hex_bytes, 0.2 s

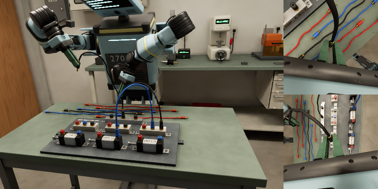R -278 148 834, 47 88 1, 1 1 -100, 12. L -140 373 1060, -42 89 -19, -41 0 91, 12. Base. Camera 478, -2 34 94, 100 6 0

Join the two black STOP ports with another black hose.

8DA7C77FF7A28D287CFFF80C78A7B67D58D7849FFF800800800
